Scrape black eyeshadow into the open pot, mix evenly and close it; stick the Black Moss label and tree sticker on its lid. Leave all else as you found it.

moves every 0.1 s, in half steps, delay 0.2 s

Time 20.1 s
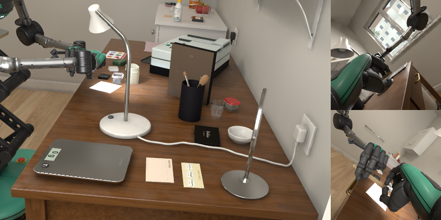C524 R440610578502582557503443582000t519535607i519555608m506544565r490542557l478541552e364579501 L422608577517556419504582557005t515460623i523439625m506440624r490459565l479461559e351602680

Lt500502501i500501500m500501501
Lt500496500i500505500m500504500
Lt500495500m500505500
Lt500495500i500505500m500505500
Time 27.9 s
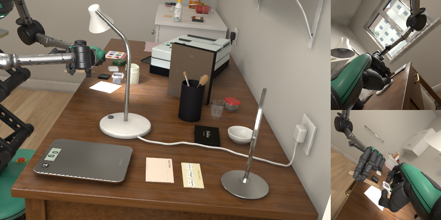C524 R439604574503582557503443582011t518528606i518566608m506543574r490540566l479539560e364575498 L422607578516556418504582557000t515459624i524448625m505447624r489457556l478458551e351601681

hold
hold
hold
Rt500497504i499504506m500500504
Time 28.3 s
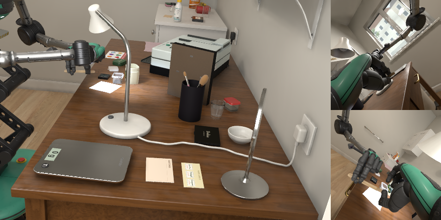C524 R439602573502582557503443582011t518528606i518566608m506543574r490540566l479539560e363574497 L422607578516556418504582557000t515459624i524448625m505447624r489457556l478458551e351602681

Rt500487514i500516515m499505523
Rt501475518i502530517m498528544
Rt499467512i505533509m498552544
Rt499473503i506522501m498552526
Rt497485498m503536506
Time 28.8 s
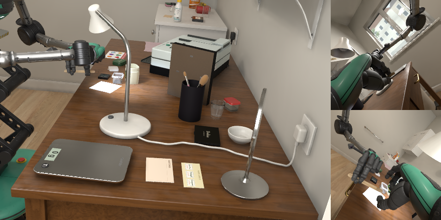C524 R439602573502582557503443582050t518509623i518591626m504558611r490540566l479539560e363575497 L422607578516556418504582557000t515459624i524448625m505447624r489457556l478458551e351602681

Rt498494498m503517499
Rm502507499
hold
Lt502480492i497512495m500508496
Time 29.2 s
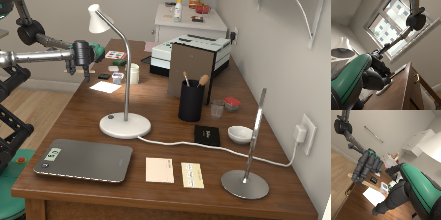C524 R439602573502582557503443582096t515489623i523604625m506605625r490540566l479539560e363575497 L422607578516556418504582557000t515459624i524448625m505447624r489457556l478458551e351602681

Rt500507501i501498500m500497500 L501498503
Rt500513501i501492500m500491500 L504496514500494512500
Rt500516501i500489500m500487500 L510494527499486525500
Rt500514500m500488500 L513494533500484532500
Rt500512500i500491499m500488500 L512494535500484532500
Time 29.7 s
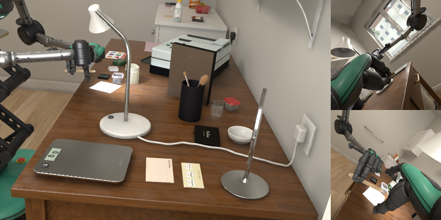C524 R439602573502582557503443582091t515495624i524600626m506602625r490540566l479539560e363575497 L422607579515556419500582557000t514459624i523448625m506447625r489457556l478458551e351601682

Rt500507500i500489500m500488500 L512494535500484532500
Rt500506500i500497500m500498500 L512492535500484532500
Rt501520498i500492500m500493499r500500498l500501498 L513492533502484533500
R497500501t500501500i500499500m500499500r500500501l500501500 L513494533502482533500
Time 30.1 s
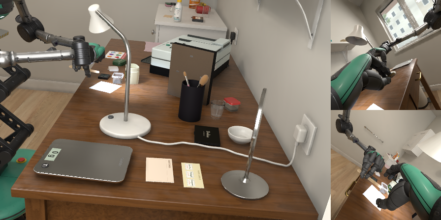C524 R439602573502582557503443582064t515510624i523588625m506588625r490540566l479539560e363575497 L425606586512559420476580555000t514459624i523448625m506447625r489457556l478458551e349599689

R491502504495512504500t500512499i500490500m500490499r500500499l500500499 L512494535501482531500
R483504509492526509500t499490501i501500500m500500501r500500501l500499501 L512494535501484531500e510468547
R478504510490532510500i500501500 L513492533500484532500
R475504511490534510500r500500501 L513492533500482532500
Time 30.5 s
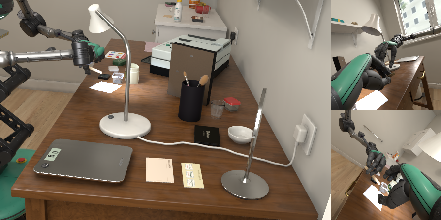C524 R439602573503583556507444583046t516520624i523580625m506581625r490540565l479540559e362574496 L428605594506562422448569550000t514459624i523448625m506447625r489457556l478458551e349595698

R477504512490534510500m500501500 L512494535500482532500
R477504512491534508500t500499500 L514494536500484532500
R477504512491534508500 L514494536501484535500
R477506512490534510500 L514494536501482535500
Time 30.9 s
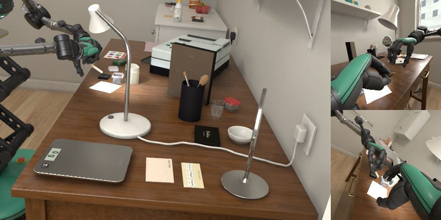C524 R434603575509588547532452582054t515512624i524581625m506582626r490540566l478539560e354568489 L430603602501563422427554542000t514459624i523448625m506447625r489457556l478458551e352587708

R479504513490534510500 L514494536502482533500
R477504512490534510500 L513494533500484532500
R480504511490534510500 L513494533500484532500
R480504511490534510500 L512494535502482533500
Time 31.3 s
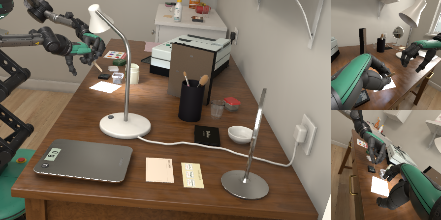C524 R429605577514592537555462574054t515512624i524581625m506581625r490540566l478539560e350560484 L433602610495562422411533532000t514459624i523448625m506447625r489457556l478458551e353581714

R484502512491534508500e496528511 L514494536502482533500
R486504513491536508500e501536519 L514494536500484532500
R488504514490536510500e506548526 L512494535500484532500
R489504512490536510500 L512494535500484532500
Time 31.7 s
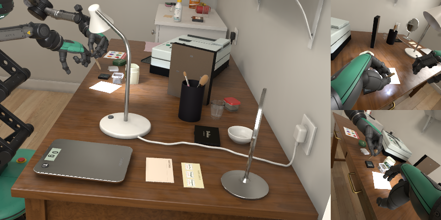C524 R425606580514595528572471563054t515512624i524581625m506581625r490540566l478539560e349563485 L436601616491561421403513521000t514459624i523448625m506447625r489457556l478458551e353578716

R490504513490534510500 L513494533500484532500
R490504513490534510500 L513494533500484532500
R492504514488534509500 L513494533500484532500
R493506517488534509500 L512496532502484533500
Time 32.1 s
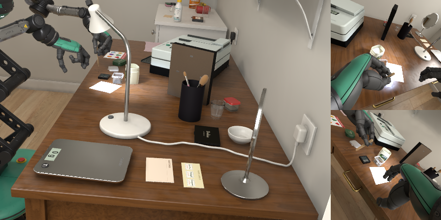C524 R422607582513598516590482540054t515512624i523581625m506581625r490540566l478539560e350574492 L439599624485557419401485507000t514459624i523448625m506446625r489457556l478458551e354575718

R496506523490530510500 L513496530502484533500
R498508527491524508500 L514496529500482532500
R504512537493518508500 L515498527497480526500
R513512546495512504500 L511500525496478519500
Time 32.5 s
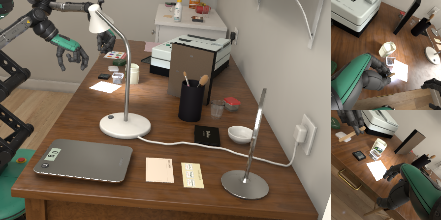C524 R420608586509599506598490518054t515512624i524581625m506581625r490540566l478539560e356585504 L441598631482553417408461495000t514459624i523448625m506446625r489457556l478458551e357573719

R525510553496510502500 L508500523492474509500
R534508557496510502500 L506500522490470501500
R541510558496508502500 L506502522489466496500
R542510559498508503500 L505502519489466496500
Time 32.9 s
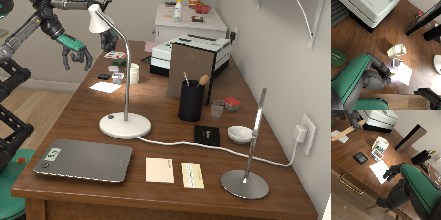C524 R423611595505600501600495507054t515512624i524581625m506581625r490540566l478539560e364592519 L444598637489547412417447482000t514459624i523448625m506446625r489457556l478458551e356571720

R542510556498510503500 L506502517488466497500
R542508556496510502500e540492567 L506502517488466497500
R542508559497510501500 L505504515489468496500
R543508557499510502500 L506504513489468496500
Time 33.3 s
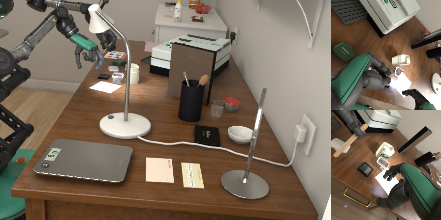C524 R432613608502600498600498500054t515512624i524581625m506581625r490540566l478539560e372593535 L447598641513539409422447466000t514459624i523448625m506446625r489457556l478458551e348570722

R543510557499510502500 L506504513488466497500
R540510555497508501500 L506504513488466497500t504480492i497513494
R524506535499504502500 L506504513489466496500
R509500512500502500500 L506506513490466497500
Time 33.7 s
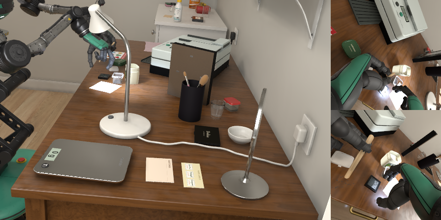C524 R442615620500600495600500492054t515512624i524581625m506581625r490540566l478539560e380590551 L449598644536529411431444454000t514459624i523448625m506446625r489457556l478458551e341577719

L506504510489466498500
L507504508488466497500
L507504508488466497500e473546431
L507506511488466497500e476542429
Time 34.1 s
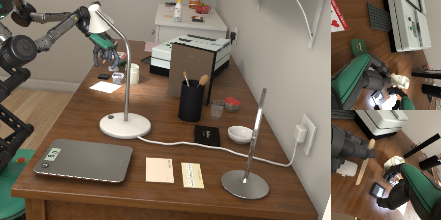C524 R445616625499600494599500490054t515512624i524581625m506581625r490540566l478539560e382588557 L451599647555522420441442444000t515459624i524449625m506446625r489457556l478458551e333588708

L506506510489466496500e479540424
L507504508490466497500e483536421
L505500503492478498500
L502500501
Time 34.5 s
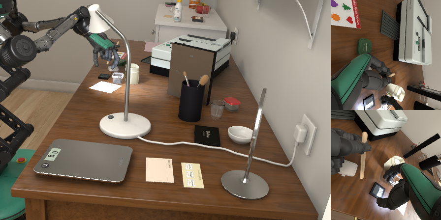C524 R445616625499600494599500490054t515512624i524581625m506581625r490540566l478539560e382588556 L454600651576512437457436436000t515459624i524449625m506446625r489457556l478458551e328598692

hold
hold
hold
hold
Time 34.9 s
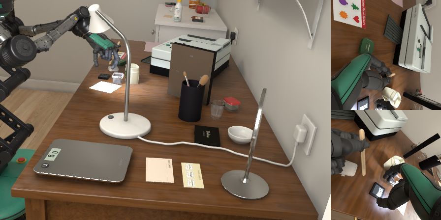C524 R445616625500600495599500490054t515512624i524581625m506581625r490540566l478539560e382588556 L455600652582509444463434434000t515459624i524449625m506446625r489457556l478458551e327600686

L489524471494492494500
R500502500t500501500 L480546447487484490500
R498514499t500506500i500497500m500497500 L482536451491488492500
R499526497t500501500i500499500m500498500 L489516466495496497500
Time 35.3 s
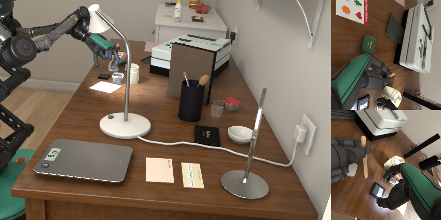C524 R445616625499600494599500490054t515512624i524581625m506581625r490540566l478539560e382588556 L454603648584505447463433435000t515459624i524449625m506446625r489457556l478458551e325601682

R498532499t501507499i500496500m500496499r500500499l500501499 L495508476
R500530500t500498500i501500500m501500500r500500501l500501500 L497506477
R500524500t500498500i500501500m500501500r500500501 L495504476e499502486
R498520499r500500501 L497504477
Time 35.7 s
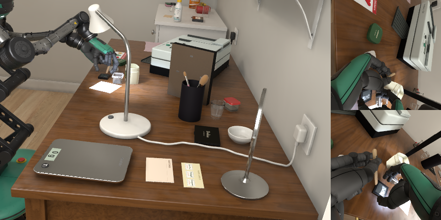C524 R445622624499600494599500490046t515517624i524578625m506578625r490540565l478539559e380589556 L452607641586501450464432436000t515459624i524449625m506446625r489457556l478458551e320603669

R500516500 L498502487
R502512501
R500508500 L498500499
hold
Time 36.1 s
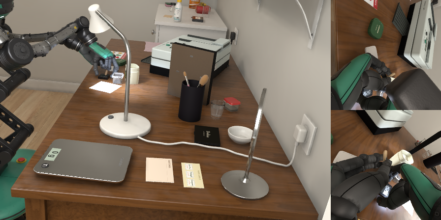C524 R445626624499600494599500490051t515514624i524580625m506580625r490540567l478540560e379591556 L451607637586501450464432436000t515459624i524449625m506446625r489457556l478458551e319603666

L500500500
hold
Ri501499500
hold
hold
L502500501
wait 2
Rt500499500
hold
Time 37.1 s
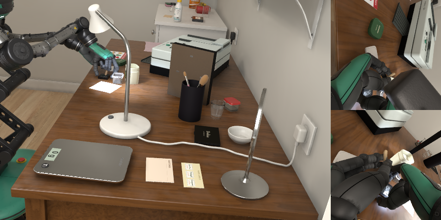C524 R445626624500600495599500490051t515514624i524580625m506580625r490540567l478540560e379591555 L451607637586501450464432436000t515459624i524449625m506446625r489457556l478458551e319603666

Rt500505500i500495500m500495500
R500506500
Rm500495500
R500506500t500505500i499495500m500495500
Ri499495500m500495500
Rt501505500i500495500m500495500
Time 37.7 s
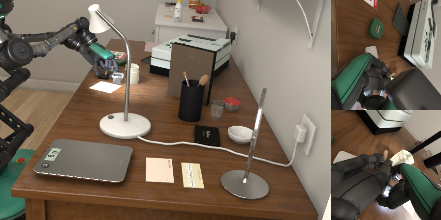C524 R445626624500600495599500490045t515515624i524577625m506574625r490540567l478540560e379591556 L451607637586501450464432436000t515459624i524449625m506446625r489457556l478458551e319603666

Rt501505500i500495500m500498500
Rt501501500i500494500m500501500 L498500503
Ri500494500 L498504508
Ri500494500 L497510505t505479491i496513493m500508496
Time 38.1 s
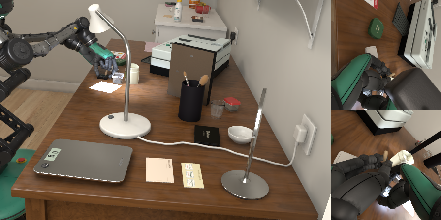C524 R445626624500600495599500490041t514516625i524573626m506571626r490540567l478540560e379591556 L451607637586501450464432436000t515459624i524449625m506446625r489457556l478458551e319603666

Rt501503500i500498500m500499500 L498514499
Rt501512498i499495498m500495498r500500498l501500499 L497514494
Rt501520496i499491497m500491497r500500497l501500497 L498508492
Rt502524495i498488497m500490497r500500497 L499502497t502479491i495515493m499506497
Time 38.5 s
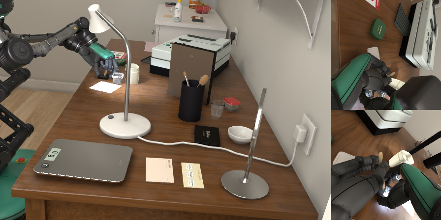C524 R446626624500600495599499490041t515516625i524571626m506572625r490540567l478540560e379591556 L451609638586501450464432437000t516459624i525448625m506447624r489457556l478458551e318603666

Rr500500497l501500497 L503500506
Rr500500497 L506500513
R501506498500500500500r500500497l500500498 L507500516i492515493m500505497
Rr500500497l500500498 L504500509
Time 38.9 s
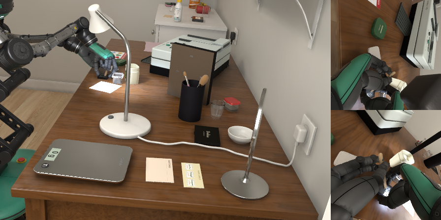C524 R445626625500600495599500490037t514518624i523570625m506570625r490540563l479540556e379591556 L450610638586501450464431437000t518460625i528449625m506448624r489457556l478458551e318603666

L498500496
Rr500501497l500501498 L493500489i498513494m499504498
L492500486
L495500493
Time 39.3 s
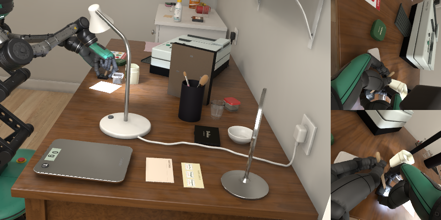C524 R445626625500600495600500490037t514518624i523570625m506570625r490540560l479540554e379591555 L451610639586501450464432437000t516460624i521448625m507448624r489457556l478458551e318603667

Rr500501499l500501498 L500500504e501498510
L505500512e506500517
L507500516
Rr499501499 L505502512
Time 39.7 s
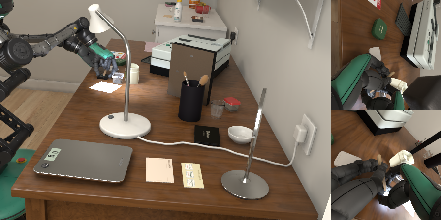C524 R445626625500600495600500490037t514518624i523570625m506570625r490541557l479541552e379591556 L450610638586501450464432437000t516459624i521448625m506448624r489457556l478458551e317602666

hold
L502500501t502479491m500505498
hold
hold
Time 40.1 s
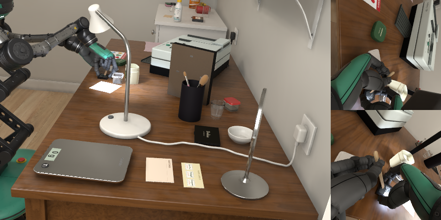C524 R445626625500600495600500490037t514518624i523570625m506570625r490542556l478542551e379591556 L450610640586501450464432437000t516459624i522448625m506448624r489457556l478458551e318602668

hold
hold
Lt501479491
hold
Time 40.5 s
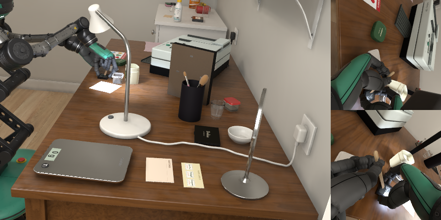C524 R445626625500600495600500490037t514518624i523570625m506570625r490542556l478542551e379591556 L450610640586501450464432437000t516459624i522448625m506448624r489457556l478458551e318602668

hold
hold
hold
hold
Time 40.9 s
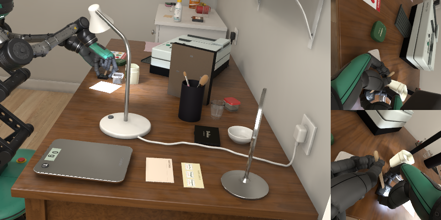C524 R445626625500600495600500490037t514518624i523570625m506570625r490542556l478542551e379591556 L450610640586501450464432437000t515459624i522448625m506448624r489457556l478458551e318602668

hold
hold
hold
Lt500479492i499513495
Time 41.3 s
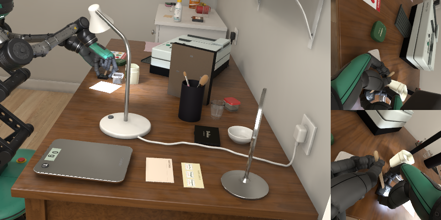C524 R445626625500600495600500490037t514518624i523570625m506570625r490542556l478542551e379591556 L450610640586501450464432437000t515459624i522448625m506448624r489457556l478458551e318602668

hold
hold
hold
hold
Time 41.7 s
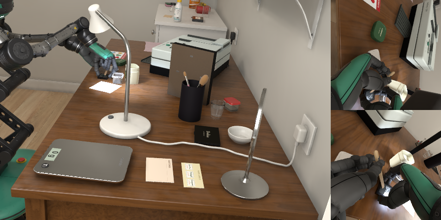C524 R445626625500600495600500490037t514518624i523570625m506570625r490542556l478542551e379591556 L450610640586501450464432437000t515459625i524448626m506447624r489457556l478458551e318602668

hold
hold
hold
hold
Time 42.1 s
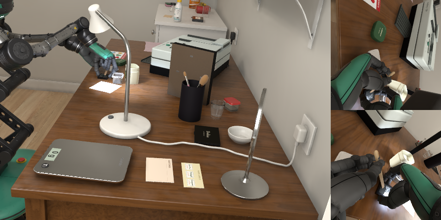C524 R445626625500600495600500490037t514518624i523570625m506570625r490542556l478542551e379591556 L450610640586501450464431437000t516459625i524448626m507447625r489457556l478458551e318602668

L498500499506498497500
L496498495512498495500t500478490i496514493
L494500490
L498502487
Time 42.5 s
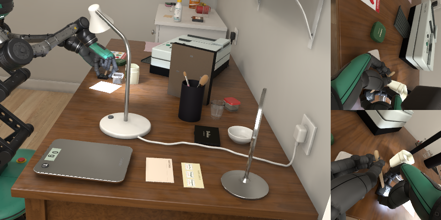C524 R445626625500600495600500490037t514518624i523570625m506570625r490542556l478542551e379591556 L450610640587502450464434434000t516459625i524448626m507447624r489457556l478458551e318602667

L502502497501500498500
L505502507
L505500512
L505500512
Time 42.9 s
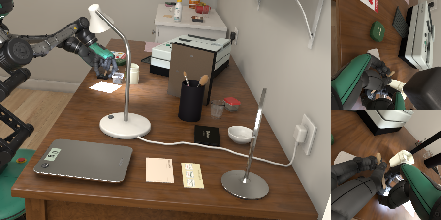C524 R445626625500600495600500490037t514518624i523570625m506570625r490542556l478542551e379591556 L450610639587502450463436433000t516459624i524448625m507448624r489457556l478458551e317602665

L500500504
L497500494
L494502487
L493502489
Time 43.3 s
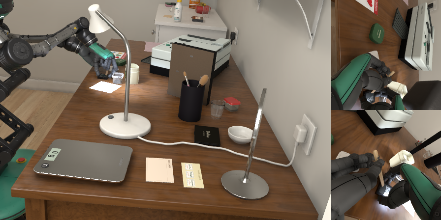C524 R445626625500600495599500490037t514518624i523570625m506570625r490542556l478542551e379591556 L450610640587501450463436433000t516459624i524448625m507447625r489457556l478458551e317602666

L498500499
L503500506
L505502512e506500517
L506500513
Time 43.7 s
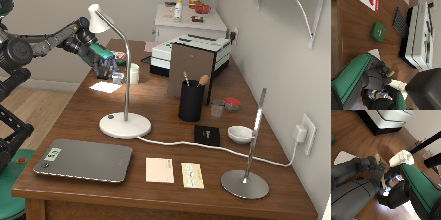C524 R445626625500600495600500490037t514518624i523570625m506570625r490542556l478542551e379591556 L449610639587501450463436433000t516459624i524448625m507447625r489457556l478458551e316602664

L504500509
hold
hold
hold
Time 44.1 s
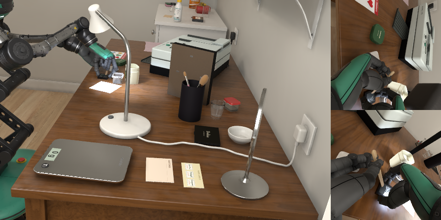C524 R445626625500600495600500490037t514518624i523570625m506570625r490542556l478542551e379591556 L450610641587501450463436433000t516459624i524448625m507448625r489457556l478458551e317602667

hold
Rt503523495i500490498m499491497r500501499
hold
hold
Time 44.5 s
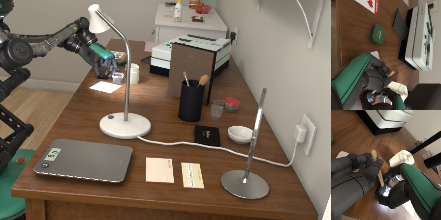C524 R445626625500600495600500490037t514518624i523570625m506570625r490542556l478542551e379591556 L450610641587501450463436433000t516459624i524448625m507448625r489457556l478458551e317602667

hold
hold
hold
hold
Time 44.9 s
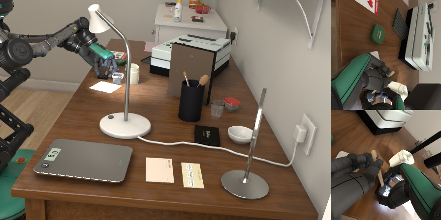C524 R445626624500600495599500490037t515518624i524570625m506570625r490543556l478542551e379591555 L450610641587501450463436433000t516459624i524448625m507448625r489457556l478458551e317602667

hold
hold
hold
hold
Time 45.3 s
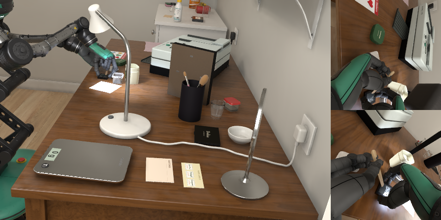C524 R445626624500600495599500490037t515518624i524570625m506570625r490543556l478542551e379591555 L450610641587501450463436433000t516459624i524448625m507448625r489457556l478458551e317602667

hold
hold
Lt498478490m499504498
hold
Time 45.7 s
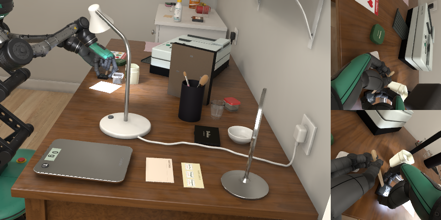C524 R445626624500600495599500490037t515518624i524570625m506570625r490543556l478542551e379591555 L450610641587501450463436433000t516459624i524448625m507448625r489457556l478458551e317602667

hold
hold
hold
hold
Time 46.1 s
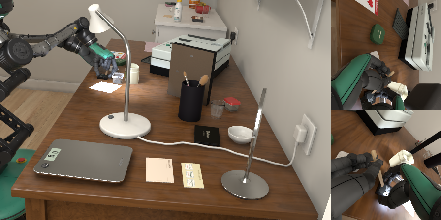C524 R445626624500600495599500490037t515518624i524570625m506570625r490543556l478542551e379591555 L450610641587501450463436433000t515459624i524448625m506448625r489457556l478458551e317602667

hold
L500496493506502497500
L498492483514506492500
L497492477517508491500
